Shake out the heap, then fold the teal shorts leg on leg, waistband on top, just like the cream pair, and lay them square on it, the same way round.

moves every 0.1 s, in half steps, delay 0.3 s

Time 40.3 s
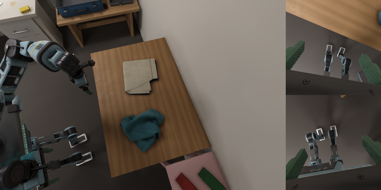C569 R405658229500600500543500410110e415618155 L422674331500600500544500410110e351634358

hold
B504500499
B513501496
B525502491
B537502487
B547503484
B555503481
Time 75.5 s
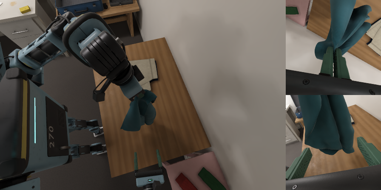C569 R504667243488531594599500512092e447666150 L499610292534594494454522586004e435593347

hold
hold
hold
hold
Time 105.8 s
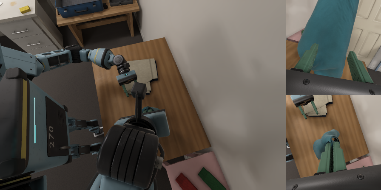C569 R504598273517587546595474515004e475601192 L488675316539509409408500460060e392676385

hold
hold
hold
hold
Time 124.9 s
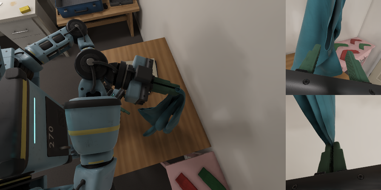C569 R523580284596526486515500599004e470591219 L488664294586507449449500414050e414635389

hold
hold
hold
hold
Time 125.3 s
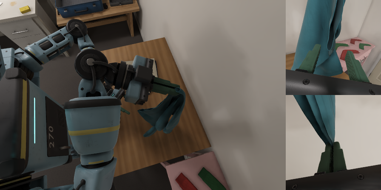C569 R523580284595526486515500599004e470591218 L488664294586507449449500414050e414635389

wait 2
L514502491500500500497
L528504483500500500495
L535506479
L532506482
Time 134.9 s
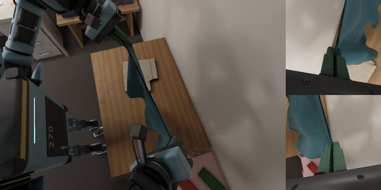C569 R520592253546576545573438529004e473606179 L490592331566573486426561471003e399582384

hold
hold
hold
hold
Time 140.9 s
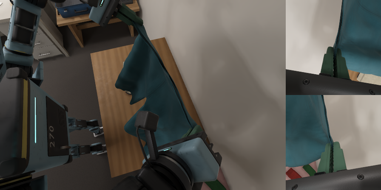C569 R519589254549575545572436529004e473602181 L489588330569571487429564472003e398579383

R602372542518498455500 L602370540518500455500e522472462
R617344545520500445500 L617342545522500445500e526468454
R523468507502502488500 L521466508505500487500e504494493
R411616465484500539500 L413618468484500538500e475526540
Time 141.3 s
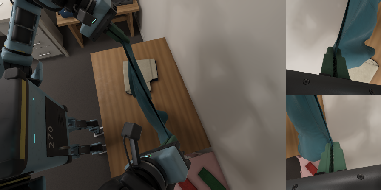C569 R525579256556567549564428525004e473601183 L495579333576564490435572475003e400578381

R383644453481500551500 L384646457479500551500
R432580472488500530500 L434582476489500532500
R481522492496500509500 L481522494
hold
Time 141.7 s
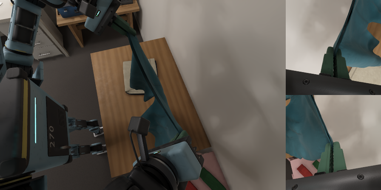C569 R516592252546577544574439529004e473605179 L485592329566574486426561471003e397580385

hold
hold
hold
hold
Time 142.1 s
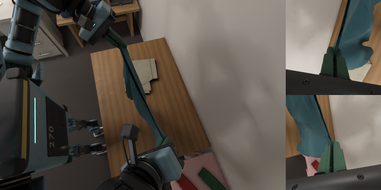C569 R516593252544578543575441530004e473606178 L485593329564575485425559471003e397581385

hold
hold
hold
hold
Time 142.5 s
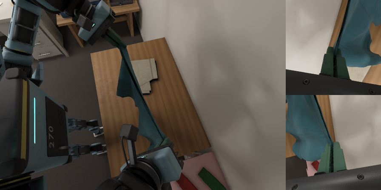C569 R515593252544578543575441530004e473606178 L485593329564575485425559471003e397581385

hold
hold
hold
hold
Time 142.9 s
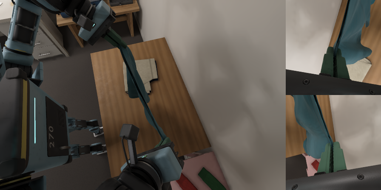C569 R515593252544578543575441530004e473606178 L485593329565575485425559471003e397581385

hold
hold
hold
hold
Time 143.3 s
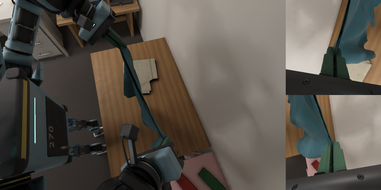C569 R515593252544578543575441530004e473606178 L485593329565575485425559471003e397581385

hold
hold
hold
hold
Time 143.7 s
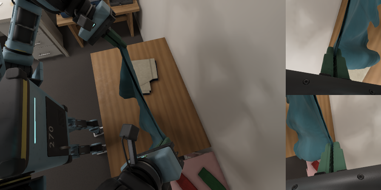C569 R515593252544578543575441530004e473606178 L485593329565575485425559471003e397581385

hold
hold
hold
hold
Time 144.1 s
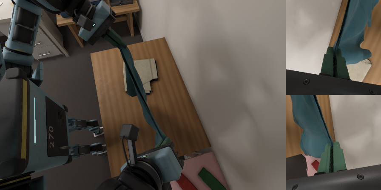C569 R515593252544578543575441530004e473606178 L485593329565575485425559471003e397581385

hold
hold
hold
hold
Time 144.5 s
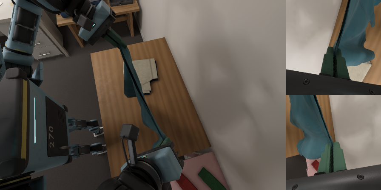C569 R515593252544578543575441530004e473606178 L485593329565575485425559471003e397581385

hold
hold
hold
hold
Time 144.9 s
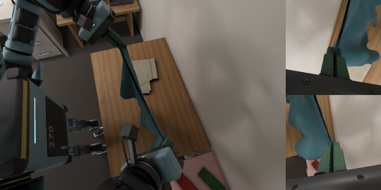C569 R515593252544578543575441530004e473606178 L485593329565575485425559471003e397581385

hold
hold
hold
hold
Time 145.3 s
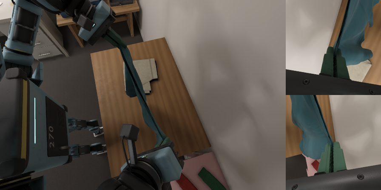C569 R515593252544578543575441530004e473606178 L485593329565575485425559471003e397581385

hold
hold
hold
hold
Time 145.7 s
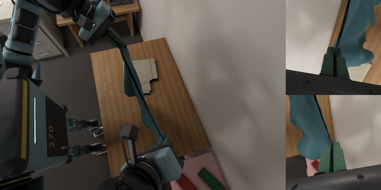C569 R515593252544578543575441530004e473606178 L485593329565575485425559471003e397581385

hold
hold
hold
hold
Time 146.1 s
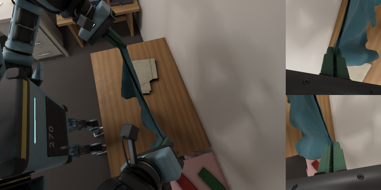C569 R515593252544578543575441530004e473606178 L485593329565575485425559471003e397581385

hold
hold
hold
hold
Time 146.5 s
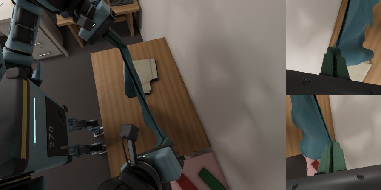C569 R515593252544578543575441530004e473606178 L485593329565575485425559471003e397581385

hold
hold
hold
hold
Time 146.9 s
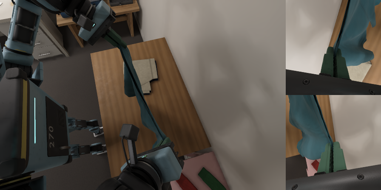C569 R515593252544578543575441530004e473606178 L485593329565575485425559471003e397581385

hold
hold
hold
hold
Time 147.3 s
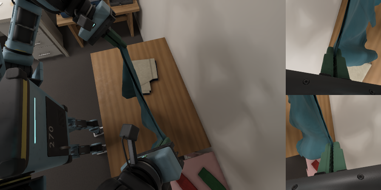C569 R515593252544578543575441530004e473606178 L485593329565575485425559471003e397581385

hold
hold
hold
hold
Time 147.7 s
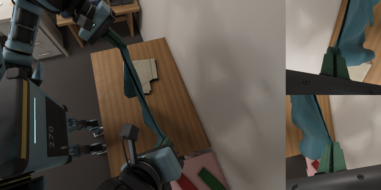C569 R515593252544578543575441530004e473606178 L485593329565575485425559471003e397581385

hold
hold
hold
hold
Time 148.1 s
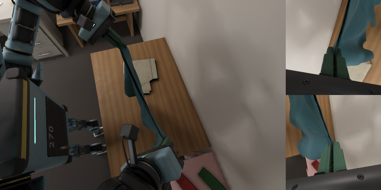C569 R515593252544578543575441530004e473606178 L485593329565575485425559471003e397581385

hold
hold
hold
hold
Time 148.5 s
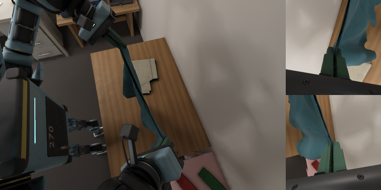C569 R515593252544578543575441530004e473606178 L485593329565575485425559471003e397581385

hold
hold
hold
hold
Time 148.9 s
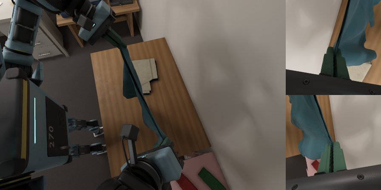C569 R515593252544578543575441530004e473606178 L485593329565575485425559471003e397581385

hold
hold
hold
hold
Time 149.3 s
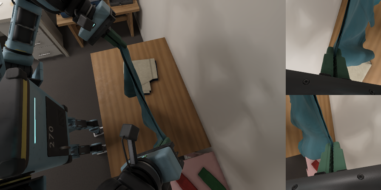C569 R515593252544578543575441530004e473606178 L485593329565575485425559471003e397581385

hold
hold
hold
hold
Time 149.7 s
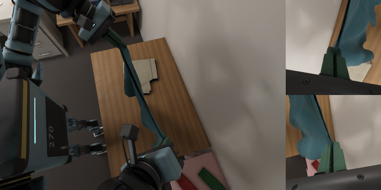C569 R515593252544578543575441530004e473606178 L485593329565575485425559471003e397581385

hold
hold
hold
hold
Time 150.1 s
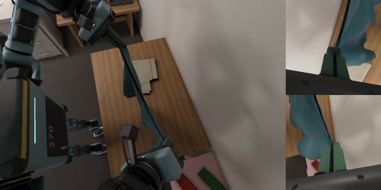C569 R515593252544578543575441530004e473606178 L485593329565575485425559471003e397581385

hold
hold
hold
hold
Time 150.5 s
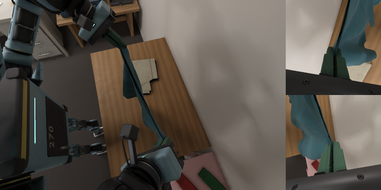C569 R515593252544578543575441530004e473606178 L485593329565575485425559471003e397581385

hold
hold
hold
hold
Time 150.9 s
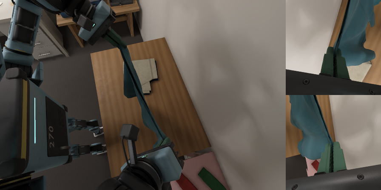C569 R515593252544578543575441530004e473606178 L485593329565575485425559471003e397581385

hold
hold
R521502508501498496500e500498502 L516500510501498496500
R549504518504496491500 L539502518502496490500
R584508530508498483500 L575508530506498483500
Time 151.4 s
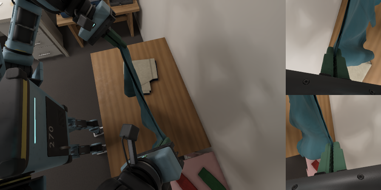C569 R515593252544578543575441530004e473606178 L485593329565575485425559471003e397581385

R615514538511500476500 L613510538509500475500e537516487
R644518546513500468500 L644514546513500468500e551526482
R660518548514500462500 L661514550514500462500e560534476
R658522547514502462500 L657518551514500462500e565540471
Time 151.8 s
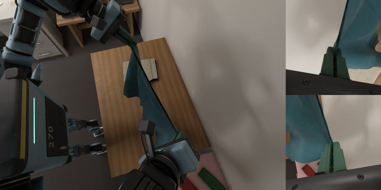C569 R532594259552570548567431528004e475608183 L500594335573568489433568472003e403584384

R648526545514502464500 L647520549514498462500e564544466
R621524537512500470500 L620520539511498468500e558542467
R590520529509500477500 L590520529509500475500e545534471
R569518523508502481500 L568518524508500481500
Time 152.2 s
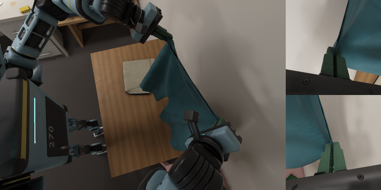C569 R569600270569547555545413519004e479613197 L537599347589545496455587481003e417592377

R561514521508502481500 L561514523506500483500
R550524516505502487500 L549522518505500487500
R536530514504502491500 L536528514504500491500
R526526512504500493500 L526526512502500492500
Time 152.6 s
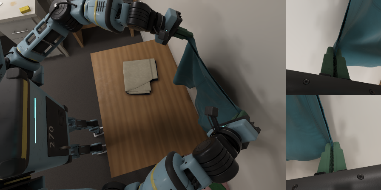C569 R584604276574535557533407514004e479614212 L552604352594533498467593486003e426599370

R515524505501500494500 L515526507
R500520500500502498500 L498524502
R489526492 L487524495
R484528490500500502500 L483522492500500502500
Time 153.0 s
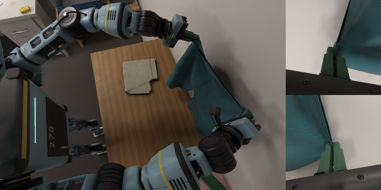C569 R589609278576531558529405512004e477612222 L557610354596529499471595488003e430605368

R483526492 L483522492
R483524494500500502500 L484522497e488500516
R483524494 L484526497500500502500
R483524492500500502500e501518465 L483522494
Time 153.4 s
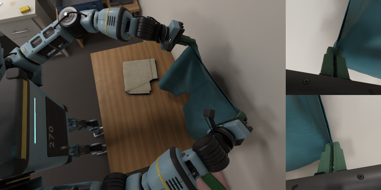C569 R586615276576532557530406513004e480622211 L554615353595531499470594487003e427606372

R483526492499500504500e501514467 L483524492500500502500
R485524493 L485524493
R485528493 L485526495498500502500
R470538488497500504500 L469536490497500504500
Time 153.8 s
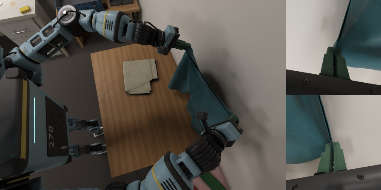C569 R583620275575534557532406513004e480627204 L551620352595532498468594487003e425607375

R444560476496500507500 L443564478496500507500
R427584468496500509500 L426584470496500509500
R419594467496498511500 L421592467496500509500e469536541
R417608466496498511500 L419606467496500511500
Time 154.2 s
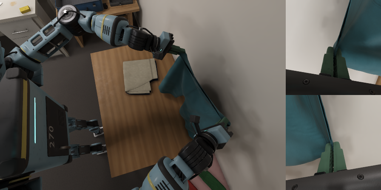C569 R573632271574538556536408515004e479634193 L541633348593536498464592485003e422611381

R416622464495500513500 L417622466495500513500
R413624466495500513500 L415624466495500513500
R413620466496500511500 L415618466496500511500e476556519
R412616463496500511500 L415614466496500511500e478552516
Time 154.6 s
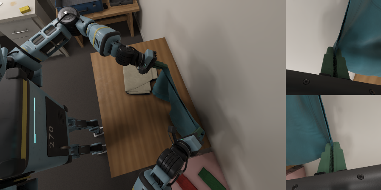C569 R558653264570545555543411518004e472647175 L526653341590543497457589482003e415621389

R412612463495500513500 L415610466494500511500e479554512
R414610464495500513500 L415608466493500513500
R416602464496498511500 L415600466496500511500
R414600464493498513500 L416600464496500511500
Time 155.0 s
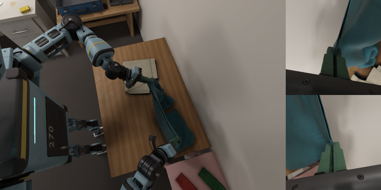C569 R536682256565554553552417521004e462657162 L504682332586551495449583478003e410634393

R414596464493500513500 L416596464496500511500
R413590466496500511500 L415590466496500511500e482550496
R413586466496500509500 L415586466496500511500e483548492
R414582464496500509500 L415582466496500509500e482552490
